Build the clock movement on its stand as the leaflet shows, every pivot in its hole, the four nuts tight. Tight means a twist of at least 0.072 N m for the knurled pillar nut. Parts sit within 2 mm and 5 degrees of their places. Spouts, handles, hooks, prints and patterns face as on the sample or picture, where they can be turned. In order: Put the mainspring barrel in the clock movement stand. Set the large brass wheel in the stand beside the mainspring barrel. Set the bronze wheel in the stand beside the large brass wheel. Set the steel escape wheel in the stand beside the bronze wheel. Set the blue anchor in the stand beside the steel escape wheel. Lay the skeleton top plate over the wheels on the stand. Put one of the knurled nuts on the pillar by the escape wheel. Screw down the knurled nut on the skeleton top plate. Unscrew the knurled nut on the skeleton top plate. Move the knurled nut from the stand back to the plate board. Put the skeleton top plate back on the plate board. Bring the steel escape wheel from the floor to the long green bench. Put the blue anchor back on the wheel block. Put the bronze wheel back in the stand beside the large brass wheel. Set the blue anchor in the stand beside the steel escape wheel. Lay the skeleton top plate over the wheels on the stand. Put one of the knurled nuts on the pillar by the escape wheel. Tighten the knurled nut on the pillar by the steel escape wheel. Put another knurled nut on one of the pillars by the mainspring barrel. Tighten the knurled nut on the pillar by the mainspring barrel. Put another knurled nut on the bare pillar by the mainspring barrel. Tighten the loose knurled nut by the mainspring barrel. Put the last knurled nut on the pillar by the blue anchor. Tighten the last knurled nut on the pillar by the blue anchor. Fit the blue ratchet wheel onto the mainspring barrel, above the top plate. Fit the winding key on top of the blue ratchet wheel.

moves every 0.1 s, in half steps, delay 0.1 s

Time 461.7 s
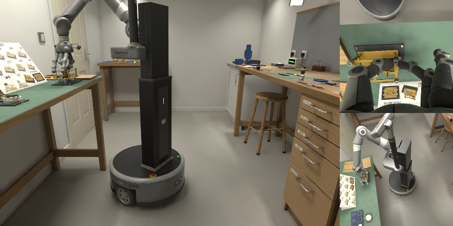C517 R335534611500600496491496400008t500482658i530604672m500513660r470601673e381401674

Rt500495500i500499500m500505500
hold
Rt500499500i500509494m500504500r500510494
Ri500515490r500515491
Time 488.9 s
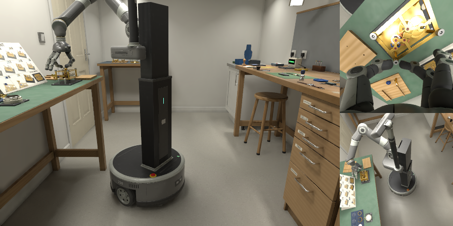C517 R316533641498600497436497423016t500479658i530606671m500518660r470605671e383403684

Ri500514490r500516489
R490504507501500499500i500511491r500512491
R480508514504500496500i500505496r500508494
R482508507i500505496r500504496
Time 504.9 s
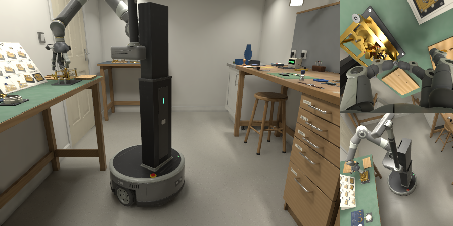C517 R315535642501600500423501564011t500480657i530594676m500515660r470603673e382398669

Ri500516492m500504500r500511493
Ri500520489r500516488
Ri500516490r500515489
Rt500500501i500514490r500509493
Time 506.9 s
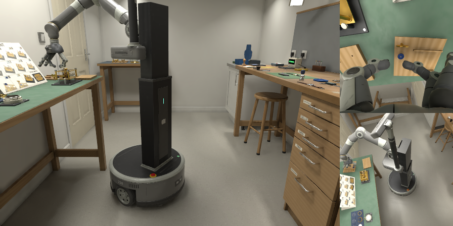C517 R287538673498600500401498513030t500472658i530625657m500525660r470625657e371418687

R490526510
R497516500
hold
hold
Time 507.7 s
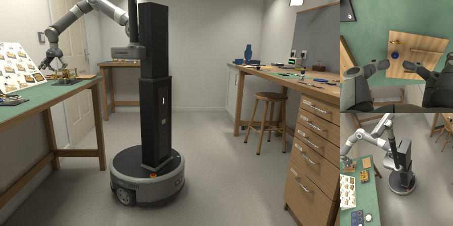C517 R285545676497600501400497509030t500472658i530625657m500525660r470625657e368422688

R500536500499500501500
R500530500
R500520500
R500510500
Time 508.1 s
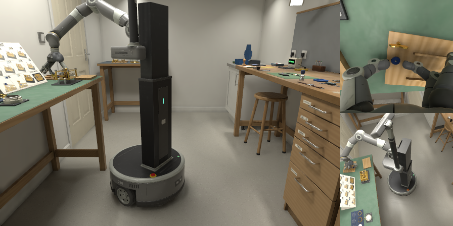C517 R285553676496600500400496509030t500472658i530625657m500525660r470625657e366425689

hold
hold
Rt500505500m500496500
Rt500506500m500495500
Rm500495500
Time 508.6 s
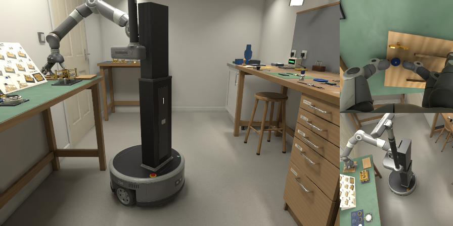C517 R285553676496600500400496509026t500474658i530625657m500524660r470625657e366426689

Rt500503500m500495500
Rt500503500m500495500
Rt500503500m500495500
Rt500498500m500498500
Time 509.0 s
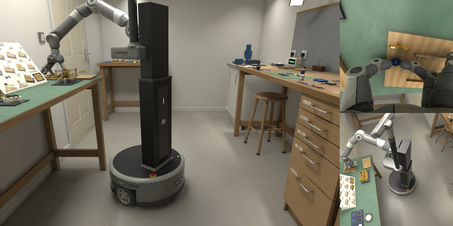C517 R285553676496600500400496509017t500478658i530625657m500518660r470625657e366426689

Rt500501498i500498502m500497498r500498502
R500500500t500502498i500493506m500495497r500494505
R500486500i500493506r500493506
R501466499t500504498i500492506r500493506
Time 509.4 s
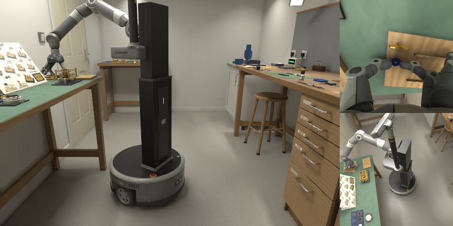C517 R285553676496600500400496509017t500477658i530621660m500517660r470621660e367425689

R507442493i500492506r500492506
R512422483i500492506r500492506
R523410464501496499500i500492505m500495498
R538408444500494497500i500492505r500494504
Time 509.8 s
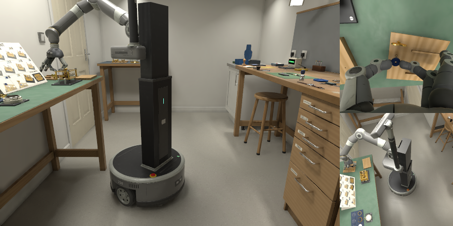C517 R287539673496600500400496508017t500477658i530612667m500517660r470612667e373414686

R549420424499494499500i500493504e544436474
R558434413500492497500i500493504e544442471
R562454406500492497500i500494503m500494497r500497501
R565468401500492497500
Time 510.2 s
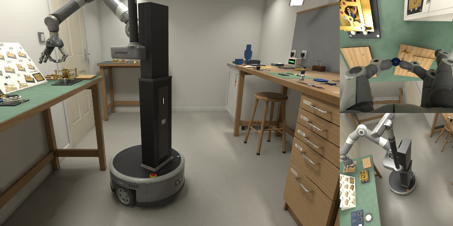C517 R298522656496600500400496503017t500477658i530603672m500518660r470607670e383400679

R568482398500490497500r500497502
R568492398499490499500r500495503
R567504399497492497500
R564516405500492497500r500498501
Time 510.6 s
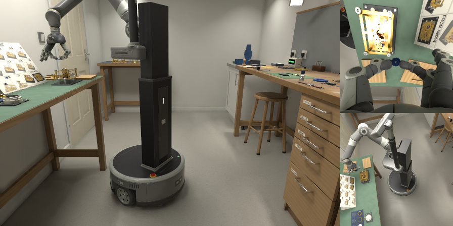C517 R313519634497600500400497496017t500477658i530600674m500517660r470603673e388393669

R549528424500494497500r500499500
R535534447499496499500
R517534472
R506528492499498499500e482514504
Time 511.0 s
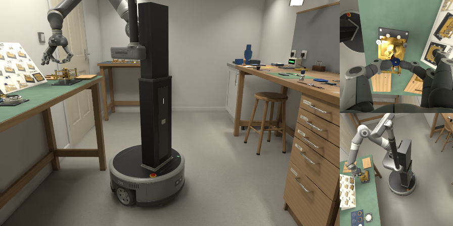C517 R323526619498600500400498492017t500477658i530600674m500517660r470600674e386394663

R500514500e489510508
Re497502506
hold
hold
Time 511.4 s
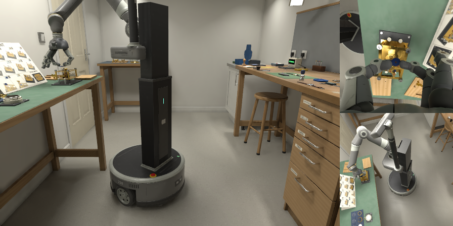C517 R323528618499600500400499491017t500477658i530600674m500517660r470600673e384395664

R500512500
R501524501501500501500
R500526500
R500522500
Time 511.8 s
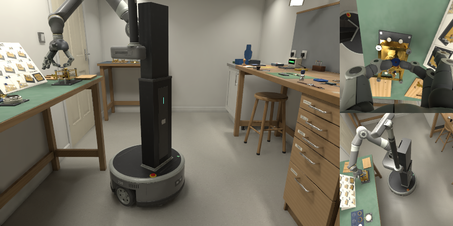C517 R323532619498600500400498491017t500477658i530600674m500517660r470600673e382397664

R500518500
R501516501
R501510501
hold
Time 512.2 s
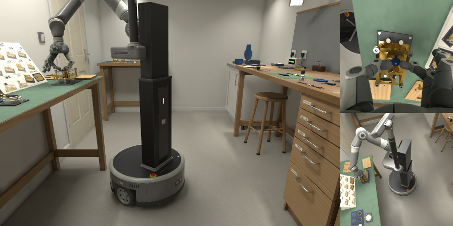C517 R323536618498600500400498491016t500477658i530600674m500517660r470600673e380398663

hold
Rt500502499m500496498
Rt500501500m500498500
Rt500499500m500501500
Rt500498500m500502500
Rt500496500m500504500
Rt500496500i500510494m500507500r500510494
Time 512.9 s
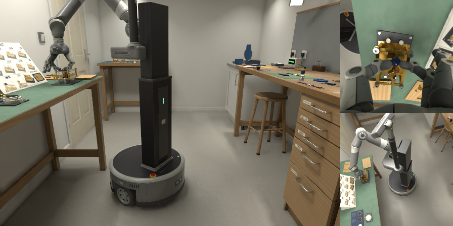C517 R323536618498600500400498491018t500476658i530600674m500518660r470600673e380398663

Ri500515491r500515490
Ri500516490r500518488
Ri500513491r500514490
Ri500510492r500509493
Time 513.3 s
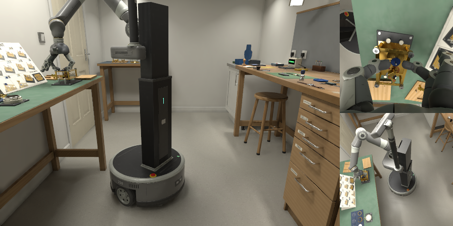C517 R323536618498600500400498491028t500473658i530615664m500524660r470617663e380398663

R500498500i500507494r500505496
R500486500
R499474501500502500500
R490468513500514500500i500501499r500501499
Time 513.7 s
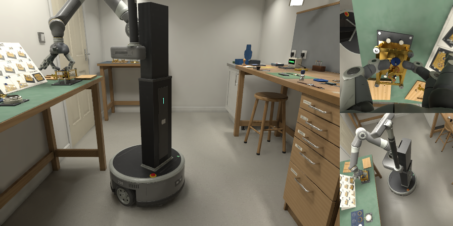C517 R323534618498600500400498491028t500473658i530624658m500525660r470624657e382397663

R477468528500532500500
R460476547499552501500
R447488563500568500500
R441498568500576500500
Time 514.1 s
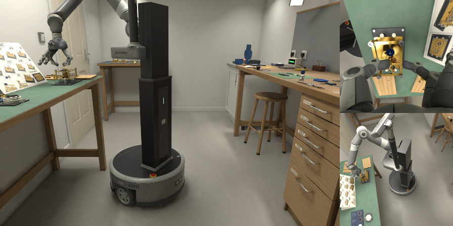C517 R317528626497600501402497522028t500473658i530624657m500525660r470625657e383396665

R441504568500578500500e481518510
R441508568501578501500e476524510
R441512571501578501500
R441516568501578501500
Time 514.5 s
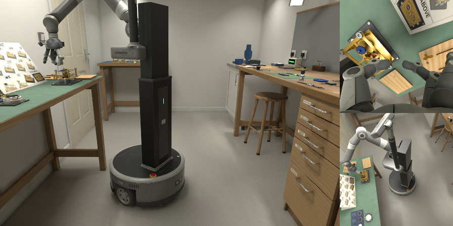C517 R303529642499600502432498574028t500473658i530624657m500525660r470625657e378401666

R441520568501578501500
R441524568501578501500
R444528568501576501500
R451530559501564501500
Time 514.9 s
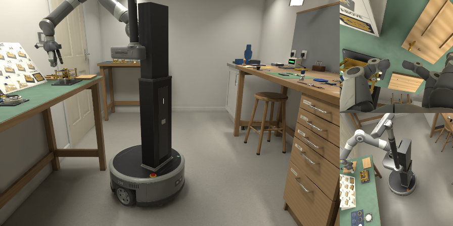C517 R290534657501600503487497599028t500473658i530624657m500525660r470625657e370410667

R462532545501548501500
R480530525503526503500
R493524507501508501500
R500514500
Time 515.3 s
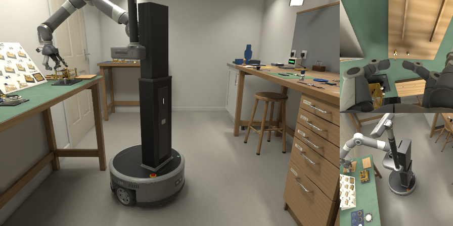C517 R283541665502600504518496598028t500473658i530624657m500525660r470625657e364417667

hold
hold
hold
R501514499500500503500t500501500m500499500
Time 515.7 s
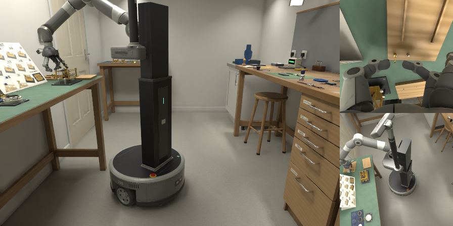C517 R283542665501600504518496598028t500473658i530624657m500525660r470625657e364417667

R503530497t500503499i500497503m500496498r500496503
R503538497t500503500i500501500m500496500r500500501e490518507
R501538499t500501499i500500501m500498499
R500530503t500502499i500496503m500496499r500496503
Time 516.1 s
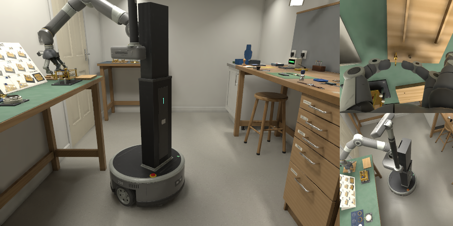C517 R284548664500600504518496598023t500475658i530625657m500521660r470623658e362421668

R500520503t500499500i500500499m500499500r500501500
R500510500t500501500i500499501m500497500r500499501
Rt500502501i500503497m500500501r500503498
Rt500502500i500501500m500498500r500501500
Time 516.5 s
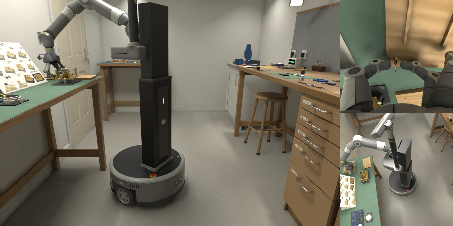C517 R284552665500600504518496598020t500475657i530623658m500519659r470623658e361422668

Ri500502499m500501501r500501499
Rt500504500m500497500
Rt500505500m500496500
Rm500495500
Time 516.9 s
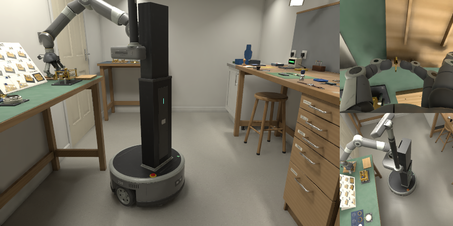C517 R284552665500600504518496598014t500479658i530623658m500517660r470624657e361422668

Rt500504500m500495500
Rt500504500m500495500
Rm500495500
Rt500504500m500495500
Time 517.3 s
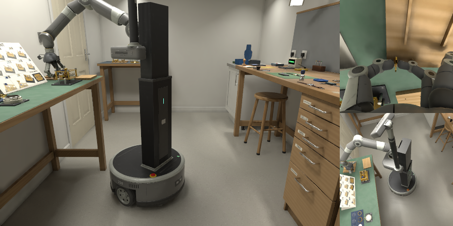C517 R284552665500600504518496598005t500483658i530623659m500511660r470624657e361422668

Rt500500499m500499500
Rt500501498i500500499m500497497r500498502
Rt500502498i500497502m500496497r500493506
Rt500503499i500496503m500495498r500493506
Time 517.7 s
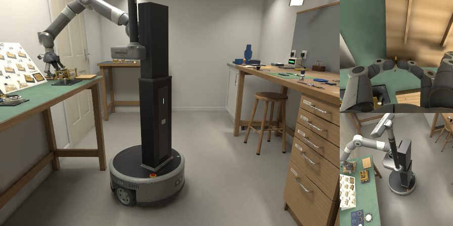C517 R284552665500600504518496598003t500484657i530619662m500510659r470622659e361422668

R501490499i500498502r500492506
R501478499500498500500r500493505
R507468493500492500500t500504498i500501499m500495497r500493505
R517462483500482500500i500499501m500493497r500492505
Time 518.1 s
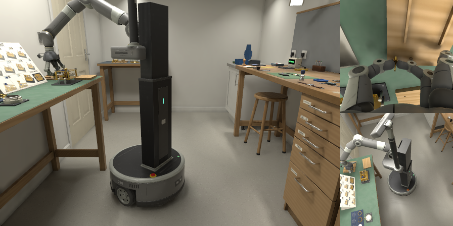C517 R284548664500600504515496599002t500484658i530615665m500510660r470613666e363419667

R532454464500460500500t500505498i500497502m500493496r500492505
R549448444500440500500i500497502m500492496r500492505
R559446432500428500500i500497502r500492505
R562448426501422499500i500495503r500492504e548446498
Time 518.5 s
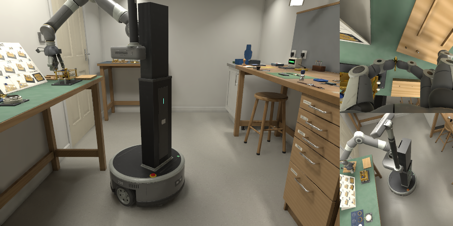C517 R294537653498600503474496596002t500484658i530611668m500510660r470603672e372407666

R563454425501420499500
R565458426500420497500i500495503r500496502
R565460426500420497500i500495503r500497502
R563462425499420499500
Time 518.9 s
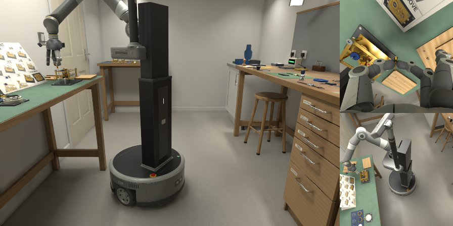C517 R308527636496600502422495563002t500484658i530605672m500510660r470597675e382397665

R562468426499422499500
R561474430500424497500
R552486441500436497500i500498501
R537500458499454499500
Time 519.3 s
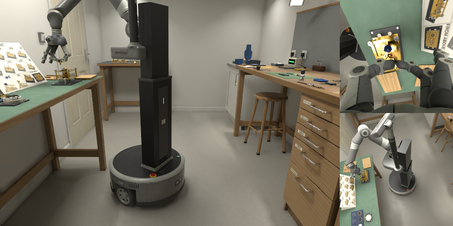C517 R321522621496600500401496511002t500484658i530602673m500510660r470595677e389391663

R519514479499476499500
R506520492
R501514499499500499500i500498501r500500499
hold
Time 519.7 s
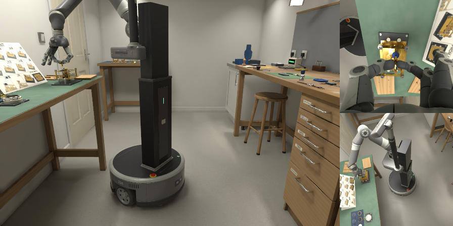C517 R324525618496600499400496500002t500484658i530601674m500510660r470595677e388392663

hold
R500500500
hold
R499510501501500499500
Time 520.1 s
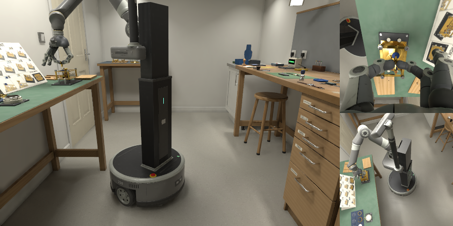C517 R324525618496600499400496500002t500484658i530600675m500510660r470595676e388392663

R497518503503498500500e483512503
R496522501
R499518501
R503516500
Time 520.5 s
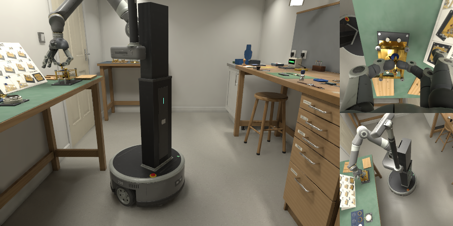C517 R323529618497600500400497499002t500484658i530600675m500510660r470595676e385395663

R501514499
R500510500
hold
hold
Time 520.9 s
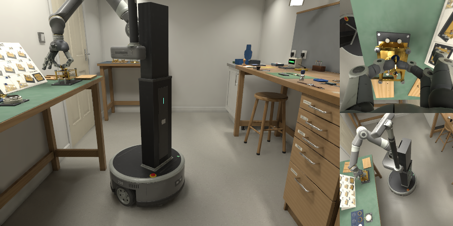C517 R323531618496600500400496499002t500484658i530600675m500510660r470595676e384395663

R500500500
hold
hold
hold
Rt500503498m500495497r500499500
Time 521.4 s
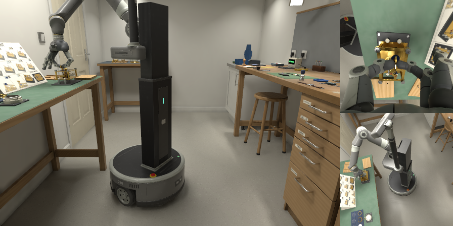C517 R323531618496600500400496499002t500484658i530600675m500510660r470594676e384395663

Rt500501500m500499500r500499500
Rt500499500m500501500r500501500
Rt500497500m500503500r500501500
Rt500495500m500504500
Rt500493500i500508495m500509500r500509495
Rt500496500i500515491r500519489
Ri500519487r500520488
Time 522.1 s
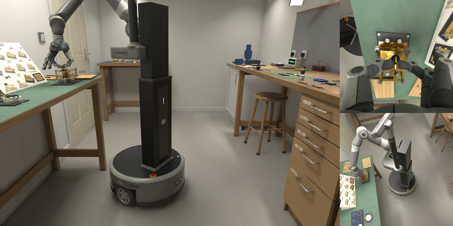C517 R323531618496600500400496499014t500479658i530604672m500516660r470600673e384395663

Rm500502500r500517489
Rr500510493
Ri500505496r500507494
Ri500504497r500504496
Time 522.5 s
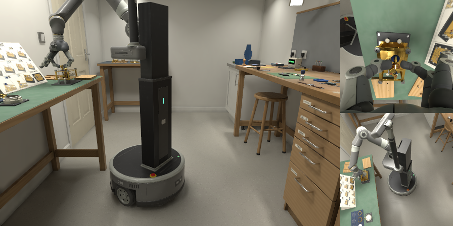C517 R323531618496600500400496499018t500478658i530616664m500520660r470621660e384395663

Ri500505496
Ri500505496
Ri500505495r500501499
R500496500
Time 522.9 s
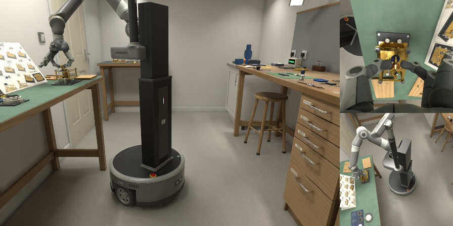C517 R323531618496600500400496499018t500478658i530622660m500520660r470624657e384395663

R500488500i500504496
R501478501
R501468501
R503462500
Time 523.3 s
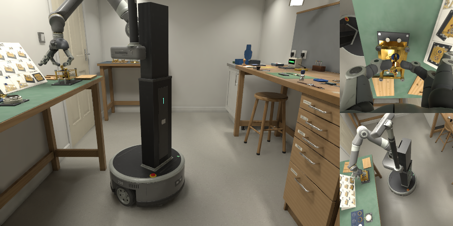C517 R323526618496600500400496499018t500478658i530621660m500520660r470624657e387393663

R507464502
R515462504i500505496
R528450506
R538440508i500503497
